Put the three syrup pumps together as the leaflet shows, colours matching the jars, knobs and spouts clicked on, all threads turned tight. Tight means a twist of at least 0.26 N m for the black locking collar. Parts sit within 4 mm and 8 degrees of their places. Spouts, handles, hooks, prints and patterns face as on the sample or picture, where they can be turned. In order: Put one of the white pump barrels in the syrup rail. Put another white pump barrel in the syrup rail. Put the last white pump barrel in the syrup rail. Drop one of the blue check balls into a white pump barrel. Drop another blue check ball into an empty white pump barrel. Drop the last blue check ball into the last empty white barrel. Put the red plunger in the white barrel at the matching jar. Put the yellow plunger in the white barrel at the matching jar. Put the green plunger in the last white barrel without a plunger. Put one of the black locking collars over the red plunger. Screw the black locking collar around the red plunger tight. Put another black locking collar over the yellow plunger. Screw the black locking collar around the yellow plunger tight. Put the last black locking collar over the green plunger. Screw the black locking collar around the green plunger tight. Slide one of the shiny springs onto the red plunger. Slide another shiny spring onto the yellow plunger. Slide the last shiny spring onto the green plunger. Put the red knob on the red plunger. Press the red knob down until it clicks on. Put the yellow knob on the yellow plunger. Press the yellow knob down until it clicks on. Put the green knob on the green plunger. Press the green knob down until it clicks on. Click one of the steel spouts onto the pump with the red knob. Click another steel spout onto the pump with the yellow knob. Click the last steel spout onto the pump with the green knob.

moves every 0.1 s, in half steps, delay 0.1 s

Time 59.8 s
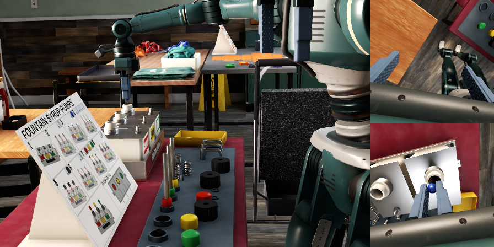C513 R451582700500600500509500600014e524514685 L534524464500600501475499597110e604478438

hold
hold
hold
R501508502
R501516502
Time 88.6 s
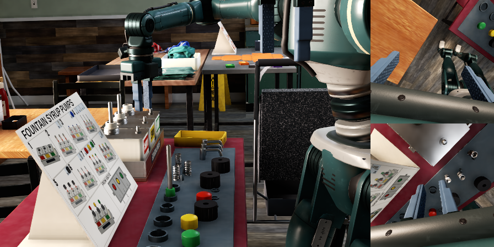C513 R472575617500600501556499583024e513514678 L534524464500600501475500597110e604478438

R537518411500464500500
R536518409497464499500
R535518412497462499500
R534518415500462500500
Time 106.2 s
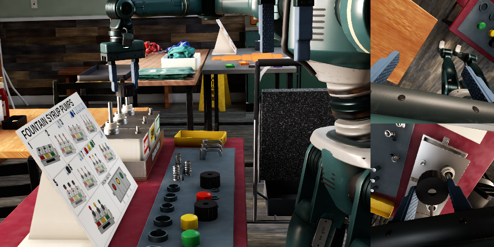C513 R452564640501600500416501446050e516509680 L534524464500600500475499597110e604478438

R455514504501484502500e471504479
R480512503e486504490
Re497500499
R501500502
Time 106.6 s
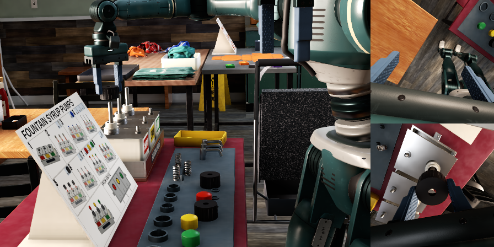C513 R446566641501600500420500440050e512510677 L534524464500600501475499597110e604478438

hold
hold
R500500500
R500508500e500512500
R501526497500498500500e500516500
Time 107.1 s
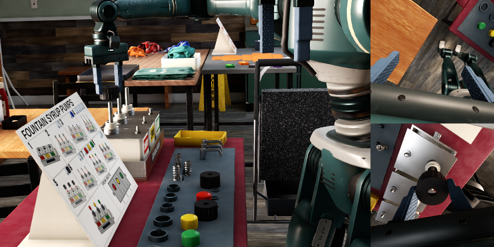C513 R446566641500600500420500440050e512510677 L534524464500600501475500597110e604478438

R501538497
R499540498
R501542497
R501542497501500502500
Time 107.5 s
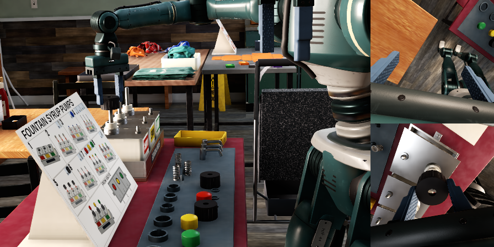C513 R446575640501600500420500439050e512513676 L534524464500600500475500597110e604478438

R500544500
R498552501
R500550500
R500534500
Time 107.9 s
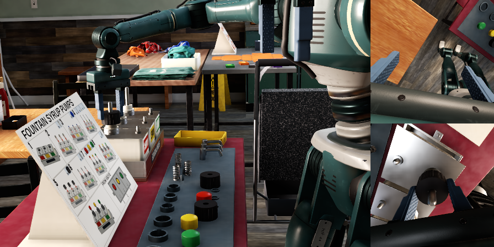C513 R446586640500600500421500439050e511517676 L534524464500600501475500597110e604478438

R500516500
hold
hold
hold
R500504500500546500500
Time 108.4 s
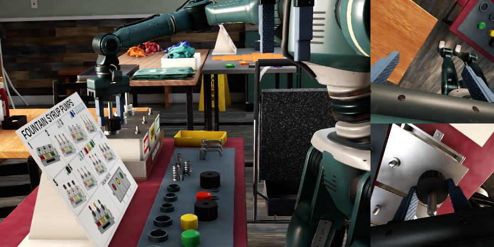C513 R446588640500600500420500439050e511517675 L534524464500600501475499597110e604478438

R500504500500592500500e500496500
R500504500500608500500
R500504500500610500500
R500504500500610500500
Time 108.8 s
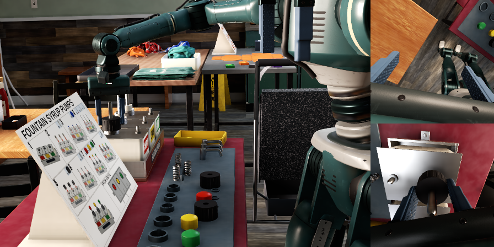C513 R446588640500600500400500499050e511517675 L534524464500600501475499597110e604478438

R500504500500610500500
R500504500500612500500e500496500
R500504500500612500500
R500504500500610500500
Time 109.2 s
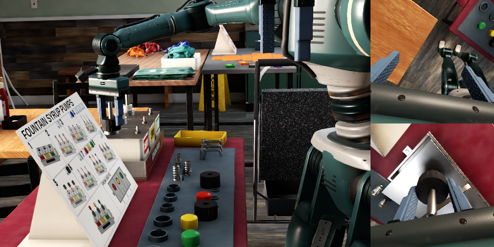C513 R446588640500600500432500574050e511517675 L534524464500600501475499597110e604478438

R500504500500610500500
R500504500500610500500
R500504500500610500500e497498499
R500504500500612500500
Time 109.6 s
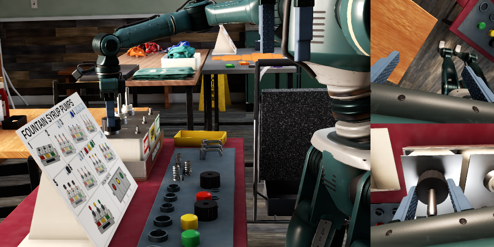C513 R446588640500600500508500600050e511517675 L534524464500600501475499597110e604478438

R500504500500612500500
R500504500500610500500
R500504500500610500500e500498500
R500504500500610500500
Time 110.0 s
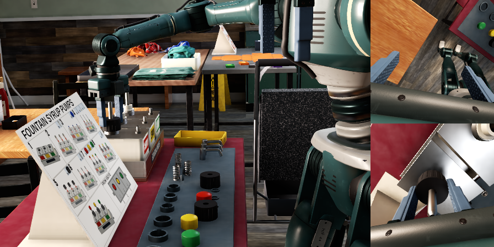C513 R446588640500600500579500561050e511518675 L534524464500600501475499597110e604478438

R500504500500610500500
R500504500500612500500
R500504500500612500500e497498499
R500504500500610500500
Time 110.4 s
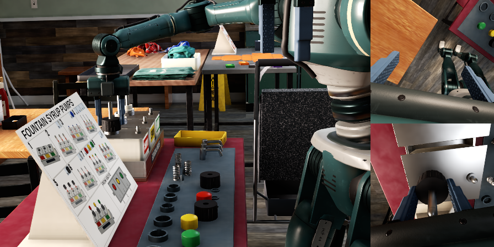C513 R446588640500600500598500482050e511518675 L534524464500600501475499597110e604478438

R500504500500602500500
R500504500500564500500
R500504500500524500500
hold
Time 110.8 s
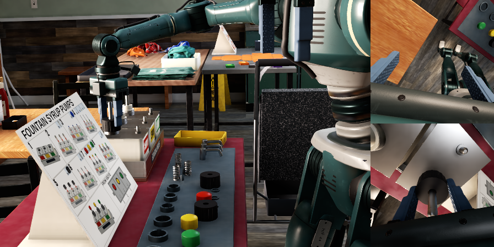C513 R446588640500600500572500430050e511518675 L534524464500600501475499597110e604478438

hold
R500502500500498500510
R500500500500488500500
R500500500500450500500
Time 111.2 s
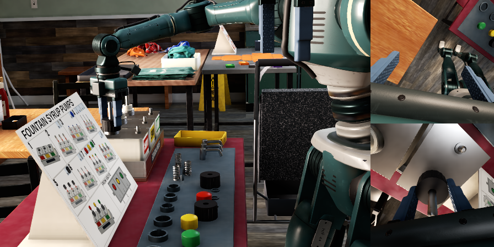C513 R446588640500600500572500431050e511518675 L534524464500600501475499597110e604478438

R500500500500412500500
R500500500500394500500e497494499
R500500500500392500500
R500500500500392500500
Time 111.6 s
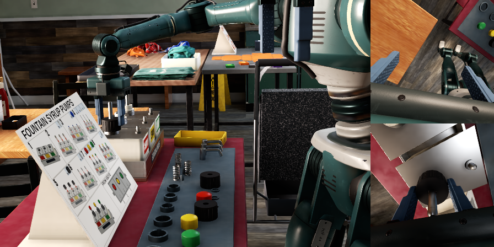C513 R446588640500600500599500489060e511517675 L534524464500600501475499597110e604478438

R500500500500390500500
R500500500500390500500
R501500502500390500500e497496499
R501500502500390500500
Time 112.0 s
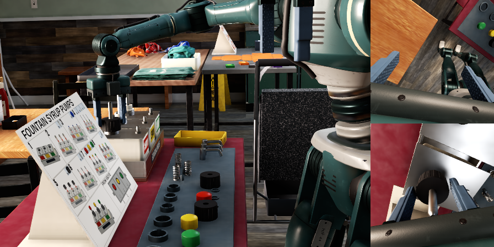C513 R446588640500600500575500566060e511518675 L534524464500600500475500597110e604478438

R500500500500392500500
R500500500500392500500
R500500500500390500500
R500500500500390500500e495494498
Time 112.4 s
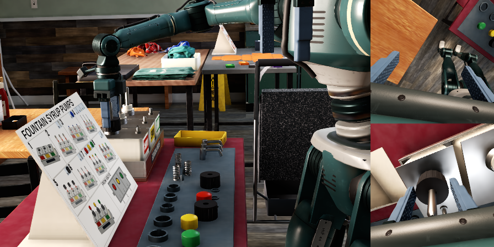C513 R446588640500600500501500600060e511518675 L534524464500600501475500597110e604478438

R500500500500390500500
R500500500500390500500
R500500500500392500500
R500500500500392500500
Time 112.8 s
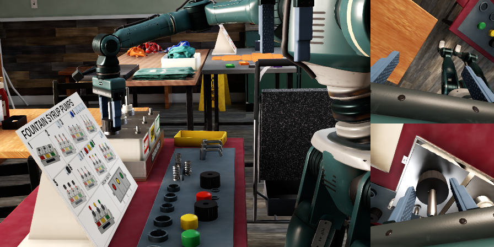C513 R446588640500600500427500568060e511517675 L534524464500600501475499597110e604478438

R500500500500390500500e500498500
R500500500500390500500
R497500499500392500500
R500500500500390500500
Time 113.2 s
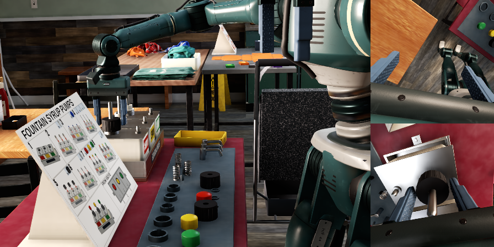C513 R446588640500600500400500492060e511518675 L534524464500600500475500597110e604478438

R500500500500390500500e497494499
R500500500500390500500
R500498500501390502500
R500500500500392500500
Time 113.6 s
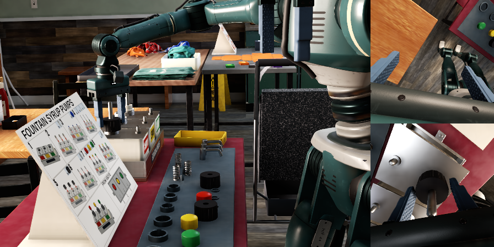C513 R446588640500600500439500421060e511517675 L534524464500600501475499597110e604478438

R500502500500392500500
R500502500500390500500e497496499
R500500500500398500486
R500498500500440500500
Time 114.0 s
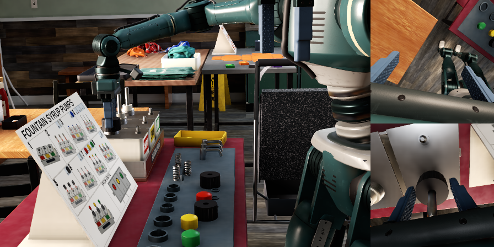C513 R446588640500600500517500401059e510517675 L534524464500600501475499597110e604479438

R500500500500490500500
R500500500500546500500
R500500500500588500500
R500500500500606500494
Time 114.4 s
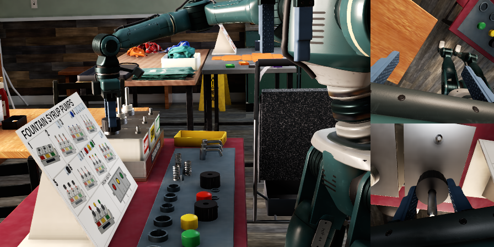C513 R446588640500600500510500400050e511517675 L534524464500600501475499597110e604478438

R500500500500610500500e500496500
R500500500500610500500
R500500500500610500500
R500500500500610500500
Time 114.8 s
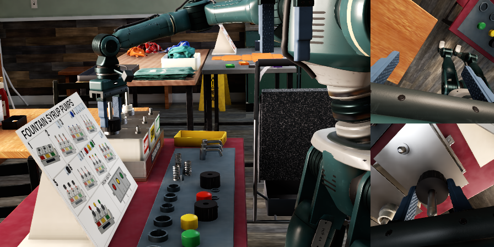C513 R446588640500600500433500426050e511517675 L534524464500600500475500597110e604478438

R500500500500610500500e497496499
R500500500500610500500
R500500500500610500500
R500500500500610500500
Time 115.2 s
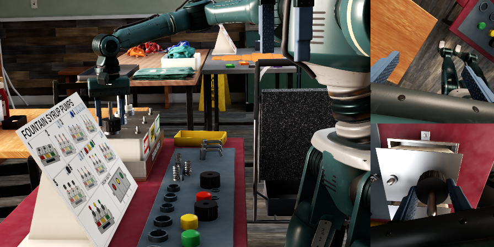C513 R446588640501600500400501500050e511517675 L534524464500600501475499597110e604479438

R500500500501610502500
R500500500500608500500e497496499
R500500500500608500500
R500500500501610502500
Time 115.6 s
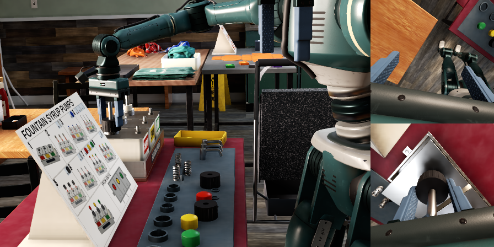C513 R446588640500600500432501574050e511517675 L534524464500600500475500597110e604478438

R500500500500610500500
R500500500500610500500
R500500500500610500500e497496499
R500500500500610500500
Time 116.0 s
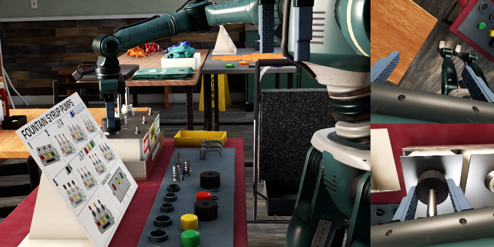C513 R446589640500600499510500600050e511517675 L534524464500600500475500597110e604478438

R500500500500610500500
R500500500500610500500
R500500500500610500500
R500500500500610500500e497496499
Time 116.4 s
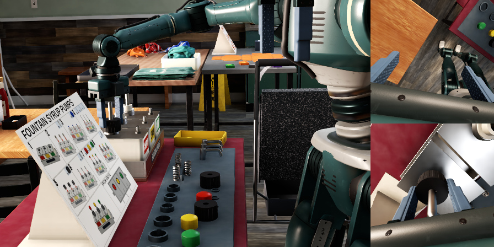C513 R446589640500600500580500560050e511518675 L534524464500600501475499597110e604478438

R500500500500610500500
R500500500500610500500
R500500500500610500500
R500500500500610500500
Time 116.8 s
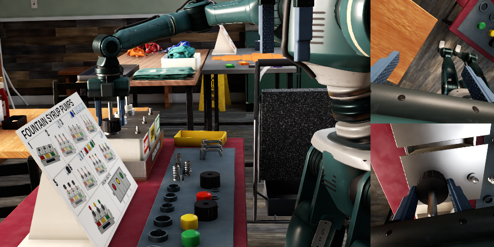C513 R446589640500600500598500480050e511518675 L534524464500600501475499597110e604479438

R500500500500602500500e500496500
R500500500500562500500
R500500500500522500500
hold
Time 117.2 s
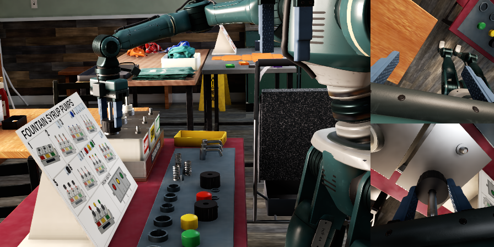C513 R446589640500600500571500429050e511518675 L534524464500600500475500597110e604478438

hold
R500500500500496500510
R500500500500488500500
R500500500500450500500
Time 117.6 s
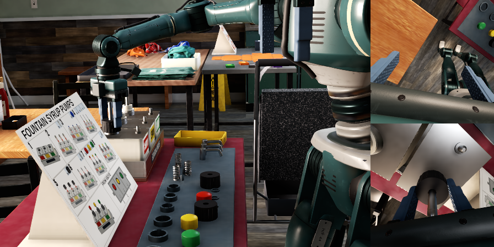C513 R446589640500600500572500430056e511518675 L534524464500600501475500597110e604478438

R500500500500412500500
R500500500500394500500
R500500500500390500500
R500500500500390500500e497496499
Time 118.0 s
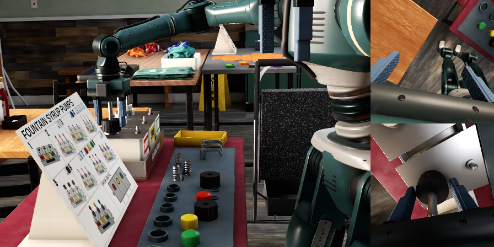C513 R446589640500600500599500489060e511518675 L534524464500600501475499597110e604478438

R500500500500390500500
R500500500500390500500
R501500502502390499500
R500500500500390500500e497494499
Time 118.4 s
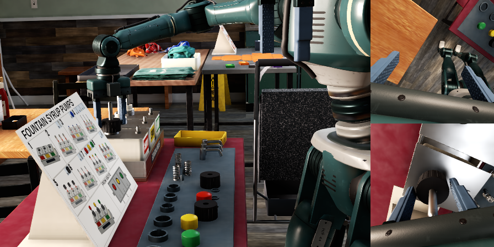C513 R446589640500600500575500566060e511518675 L534524464500600501475499597110e604478438

R499500498500390500500
R500500500500392500500
R502500499500392500500
R501500502500390500500
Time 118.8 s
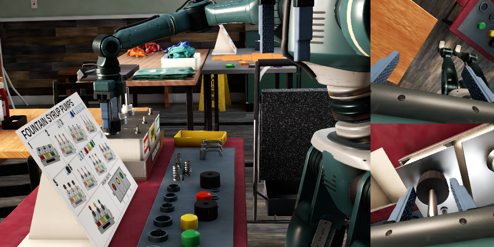C513 R446589640500600500502500600060e511518675 L534524464500600501475499597110e604478438

R501500502502390499500
R500500500502390499500e500494500
R499500498500390500500
R500500500500390500500
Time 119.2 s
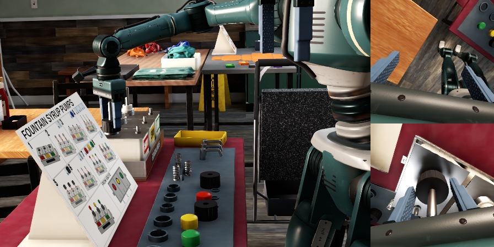C513 R446589640500600500427500568060e511517675 L534524464500600501475499597110e604479438

R501500502500390500500
R500500500500390500500e500496500
R500500500500392500500
R499500498500392500500
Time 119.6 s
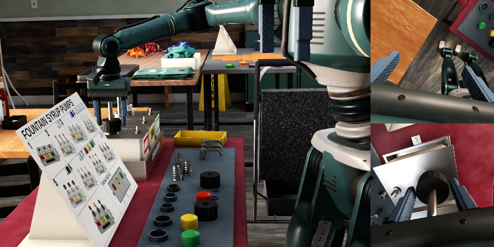C513 R446589640500600500400500491060e511517675 L534524464500600500475500597110e604478438

R500500500500390500500
R498500501500390500500
R500500500500390500500e497494499
R500500500500390500500
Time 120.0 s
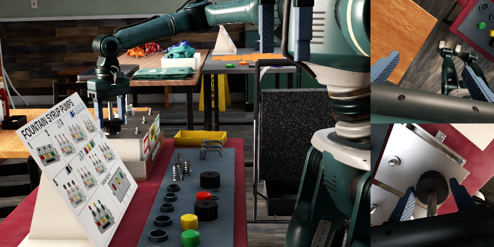C513 R446589640500600500439500420060e510517675 L534524464500600501475499597110e604479438

R500498500500390500500
R500500500500390500500
R500502500500398500486
R500502500500438500500
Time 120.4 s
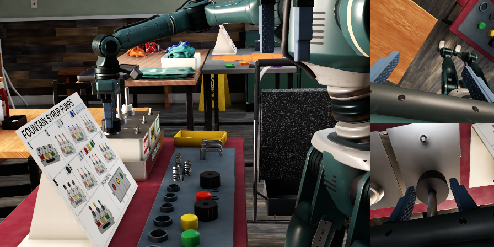C513 R446589640500600500518500402060e510518675 L534524464500600501475499597110e604479438

R500500500500490500500
R500498500501546502500e501490502
R500498500501588502500
R500500500500608500494
